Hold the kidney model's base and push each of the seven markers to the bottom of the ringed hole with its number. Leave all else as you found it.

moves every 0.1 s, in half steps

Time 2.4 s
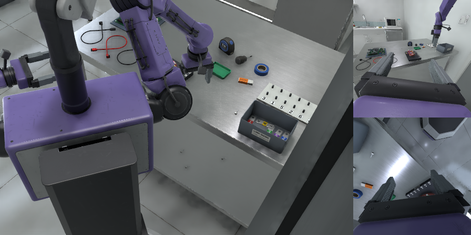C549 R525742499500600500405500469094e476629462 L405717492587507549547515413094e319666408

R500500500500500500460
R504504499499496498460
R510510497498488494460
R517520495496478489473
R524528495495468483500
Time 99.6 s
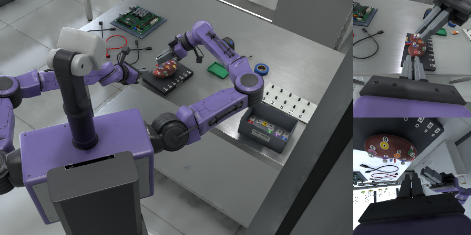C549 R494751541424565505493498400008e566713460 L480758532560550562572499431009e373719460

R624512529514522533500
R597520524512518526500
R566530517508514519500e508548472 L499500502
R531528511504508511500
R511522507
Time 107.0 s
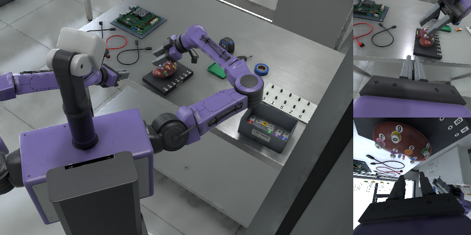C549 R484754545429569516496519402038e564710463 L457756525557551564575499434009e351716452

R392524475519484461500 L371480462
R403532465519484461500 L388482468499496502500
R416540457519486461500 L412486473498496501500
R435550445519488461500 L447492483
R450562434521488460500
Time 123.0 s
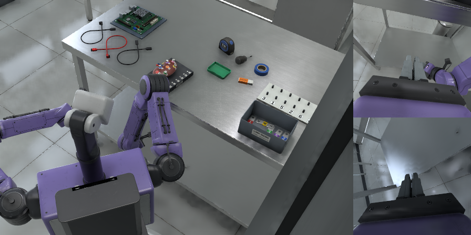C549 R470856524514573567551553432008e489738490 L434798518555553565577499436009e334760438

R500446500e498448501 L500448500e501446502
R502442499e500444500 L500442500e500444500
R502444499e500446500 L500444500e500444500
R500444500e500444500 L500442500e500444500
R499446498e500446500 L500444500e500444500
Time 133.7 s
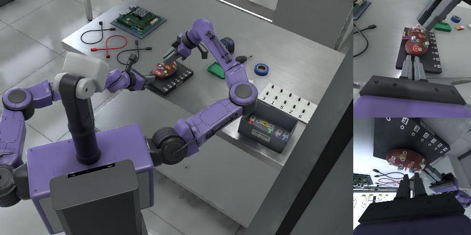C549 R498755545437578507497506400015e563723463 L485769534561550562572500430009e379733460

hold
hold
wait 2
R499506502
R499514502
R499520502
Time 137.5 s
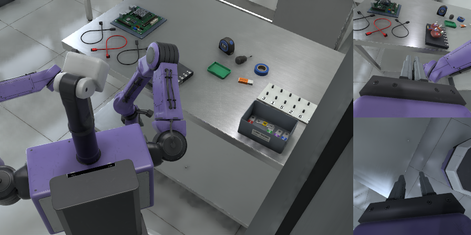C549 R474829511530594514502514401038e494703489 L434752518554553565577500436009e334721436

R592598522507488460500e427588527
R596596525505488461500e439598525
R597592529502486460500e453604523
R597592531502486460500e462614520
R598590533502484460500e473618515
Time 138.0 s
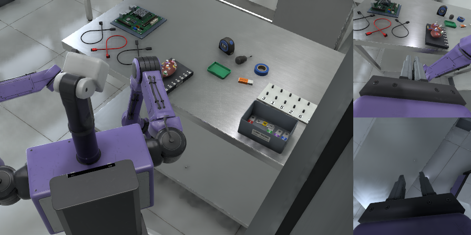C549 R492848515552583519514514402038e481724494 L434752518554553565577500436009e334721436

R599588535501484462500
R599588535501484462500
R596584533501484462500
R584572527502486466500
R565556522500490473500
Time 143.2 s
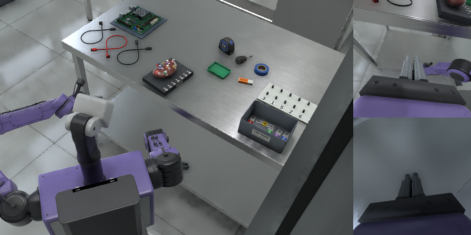C549 R531925528577557528534500406009e490814486 L434787518555553565577500436009e334756436

hold
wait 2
R500486500
R497468497501500502500
R479446492504502507500e482424537
R459438481508506512500
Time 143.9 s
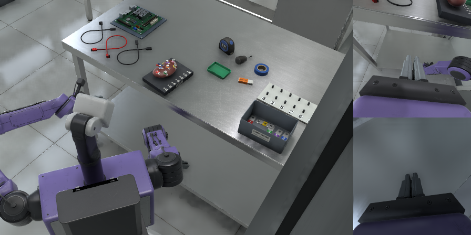C549 R530921528576558528534501406008e488808489 L434787518555553565577500436009e334756436

R436448469512508519500
R424464463513510523500
R426480464513510523500
R439488473510510520500
R463494482
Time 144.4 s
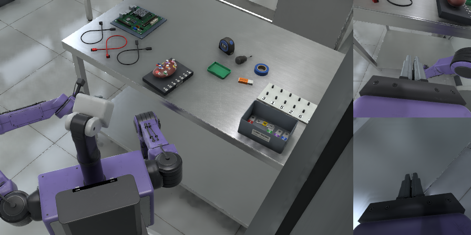C549 R516913521569566529527514405008e480793493 L434787518555553565577500436009e334756436

hold
hold
hold
hold
R500498500 L500496500
R500486500e504488501 L500486500e500486500
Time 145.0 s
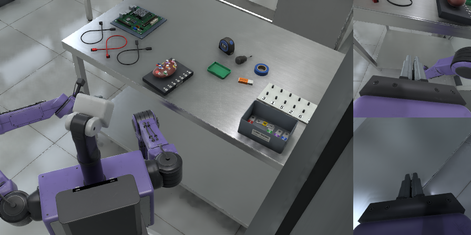C549 R514912520568568529525516404008e479792493 L434787518555553565577500436009e334756436

R500470500e504472501 L500470500e500470500
R500452500e502454501 L500452500e500454500
R500440500e499440502 L499440498e502444499
R500438500e497438503 L500436500e502444499
R500444500e498444501 L500444500e502448499
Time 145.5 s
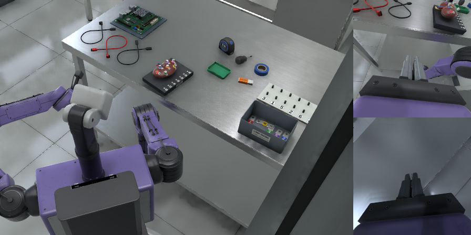C549 R514902520567568529525516405008e479782493 L434776518554553565577500436009e334747436

R500450500e500450500 L500450500e501452502
R500448500e500450500 L500450500e500448500
R500448500e500448500 L500448500e500448500
R500450500e500450500 L499450498e500448500
R500450500e500450500 L500450500e500450500
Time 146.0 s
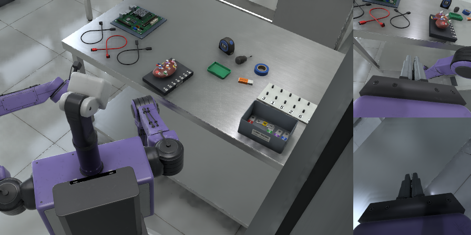C549 R514891520568568529525516404008e479771493 L434765518554553565577500436009e334736436

R500452500e500452500 L500452500e501450502
R500454500e502454499 L500454500e501452502
R500462500e503464497 L502462499e499456502
R500476500e501478498 L500476500
Re499490498 L500490500
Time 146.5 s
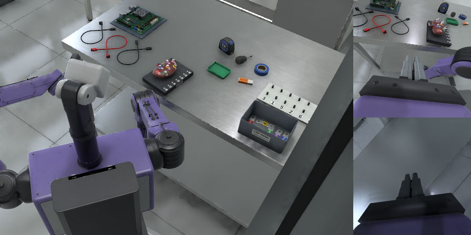C549 R514883520568568529525516404008e479763493 L434757518555553565577500436009e334726436

hold
hold
R500498500
hold
hold
R481486493500504508500
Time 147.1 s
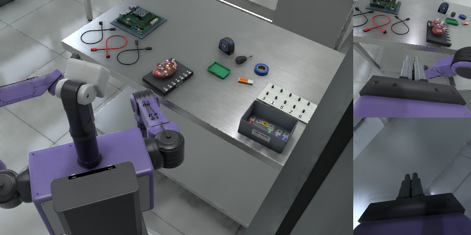C549 R514883520568568529525516404008e479762493 L434757518555553565577500436009e334726436

R458470486501508516500
R428448476498514528500e496416514
R407434470496518535500e500396513
R394424468495520539500e507384508
R389420465496522541500e516384504
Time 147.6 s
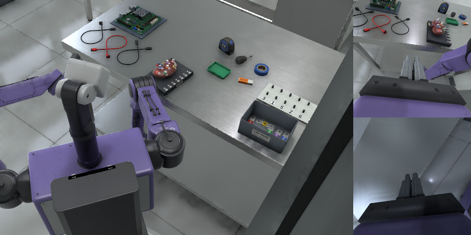C549 R497871515554582522511519402008e478746495 L434757518555553565577500436009e334726436

R386420464496522541500e527390500
R386420464495522544500e530400495
R385418466495522544500e537402491
R388414468495520544500e540412488
R388410470495520544500e552416486
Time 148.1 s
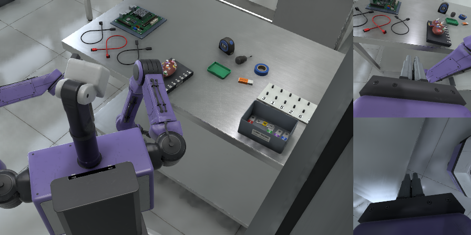C549 R473853508529595513490516402008e483724493 L434757518555553565577500436009e334726436

R393406472493518544500
R397400477491516547500
R403394484489512547500
R411386490488508548500e610454485
R419378496487504548500e627468484
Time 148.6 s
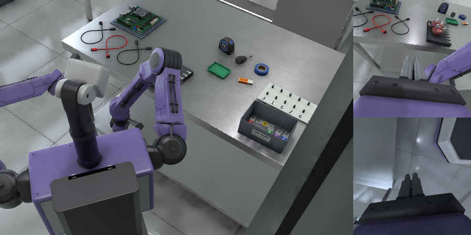C549 R454834504500600506478506403008e499709490 L434757518555553565577500436009e334726436

R435372505485500546500e643490483
R450366513485494546500e649510479
R467364523482488543500e648530477
R484364530483484541500e637542475
R501364537485480538500
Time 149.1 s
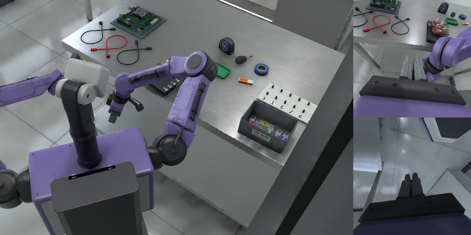C549 R443803508466594493484488402008e528710485 L434757518555553565577500436009e334726436

R515366541488480535500
R528370544492480530500
R541376544497482524500 L504500501
R555382548505484517500 L522500510504498499500
R568390550510488512500 L548502521507496496500
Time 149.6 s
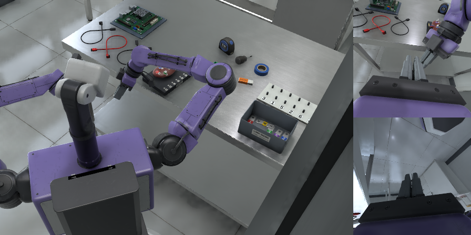C549 R450779516451586486499483401008e545716478 L435757518554553565577500436009e335726437

R585400551518494505500e552514459 L581504534510492493500
R597410552525498499500e553516454 L606506545514490490500
R610422552532502490500e556520449 L622506550515488489500
R616430552537506484500 L627504553517488488500
R620436551538508482500 L627504553519488488500
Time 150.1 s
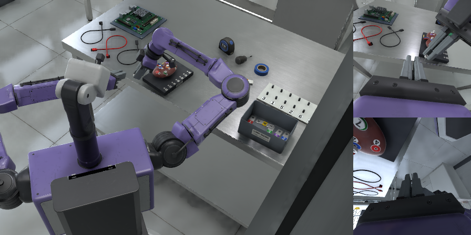C549 R472759527454589504500505400008e556719468 L459758529552542574581501442009e352730451

R615442548538508482500e544538459 L625504552519488486500
R599464543531508486500e535546472 L610504544515490489500
R576488535522506489500e528546481 L586502534512492490500
R545506524513504494500e517532488 L553500521
R522512512 L524500509505496496500
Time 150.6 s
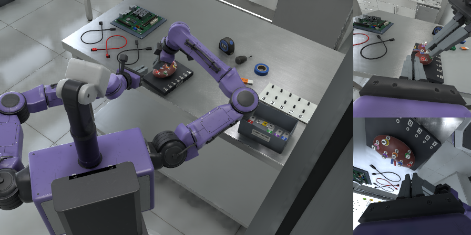C549 R489754535461589523497523403008e563727462 L478759537550532580585500447009e373737459

hold
R502504501
R500502500
hold
hold
hold
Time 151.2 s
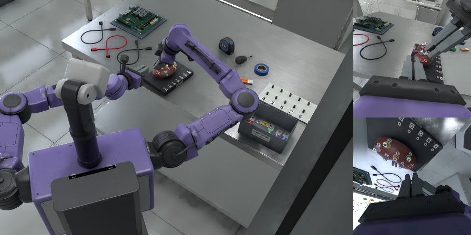C549 R490755535462589523497524403008e564728462 L479759537550531581585500448009e374738460

hold
hold
R502512506 L502514506
R505524509 L505528509
R505528511 L508540512
R505522509499502498500 L508542512
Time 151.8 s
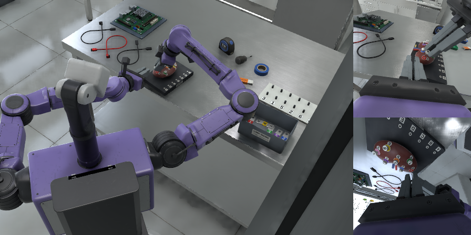C549 R490758537462590523497524403008e564729462 L480764538550531581585500447009e375740460

L505536509
L502526506
R500500500500500500500 L501520502
L500516500
hold
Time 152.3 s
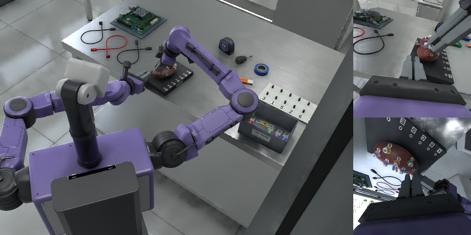C549 R491759537463590523497524403008e564729462 L480769539550531581585500447009e376744460

hold
hold
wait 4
R500504500
R502506501
R502510501
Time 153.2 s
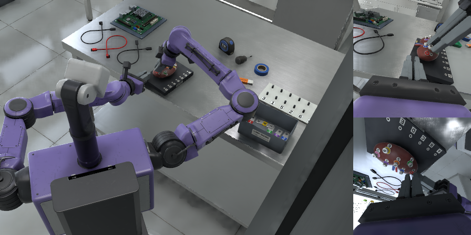C549 R491759537462590523497524403008e564730462 L480769539550530581585500447009e376744460

R503510503
R503510503
R503512503
hold
hold
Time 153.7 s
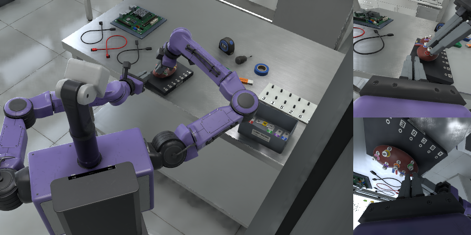C549 R491761537462590523497524403008e564730462 L480769539550530581585500447009e376744460

hold
R500502500498500501510
R500502500498500501507
hold
hold
R498498501
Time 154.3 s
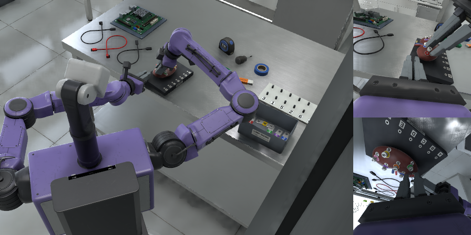C549 R491762537462590523496523403015e564731462 L480769539550530581585500447009e376744460

R491488499
R480476496
R471472494
R467476495
R476486497
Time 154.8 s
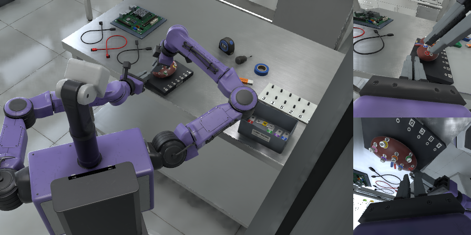C549 R487758536462590523496523403015e563727463 L480769539550530581585500447009e376744460

R487494500
R496498499500500500500
R498500501500500500485
hold
hold
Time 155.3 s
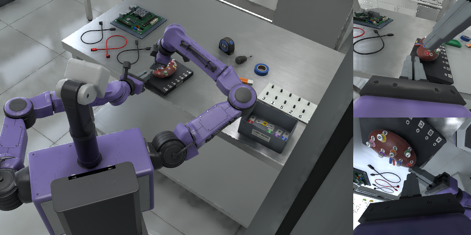C549 R485757536462590523496523403000e562726464 L480769539550530581585500447009e376744460

hold
R502502501
R502508501
R503514503
R504520505
R506520505
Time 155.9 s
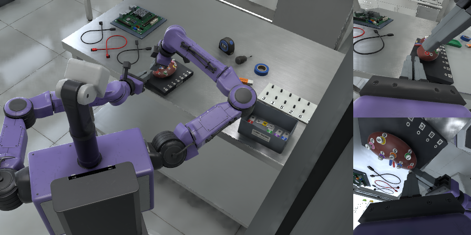C549 R486759537462590523496523403000e562726464 L480769539550530581585500447009e376744460

R506518505
R503514503
R503512503
hold
hold
hold
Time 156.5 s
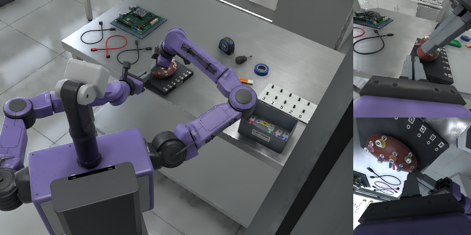C549 R486760537462590523496523403000e563727463 L480769539550530581585500447009e376744460

R498488499 L497488497
R491470492499500498540 L493470490498500501540
R479444479500500500540 L484444476500500500540
R467424462500500500540 L474426458500500500540
R459422448500500500523 L464420444500500500515
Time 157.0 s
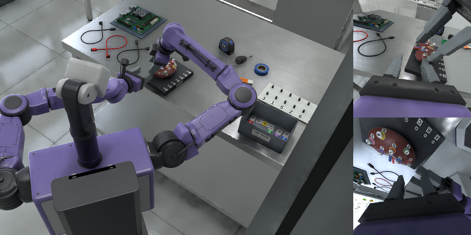C549 R485755535462590523496523403043e562724463 L478763537550531581585500448051e373739459

R455428441e489472499 L462428436
R458444446e490482503 L464442444
R466458456e491486505 L471456454
R479476473 L484474474
L494488487
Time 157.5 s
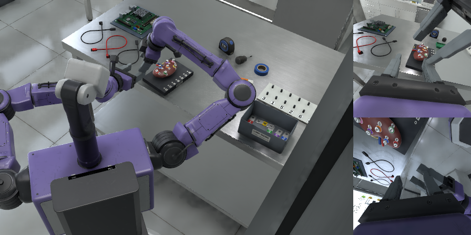C549 R476741524463590523496523403057e560719464 L471750525550531581585500448056e363730456

hold
hold
L500500500
hold
hold
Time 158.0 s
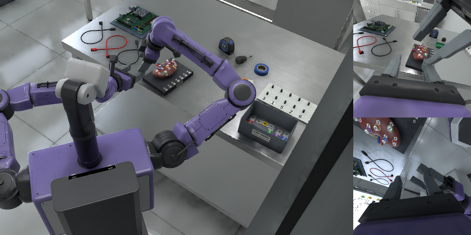C549 R476741524462590523497523403056e560719464 L471749524550531581585500447056e363730456

hold
hold
hold
hold
hold
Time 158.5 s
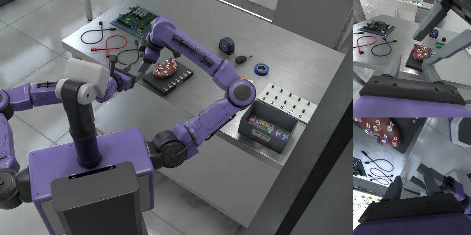C549 R476741524462590522497523403056e560719464 L471749524550531581585500447056e363730456

done
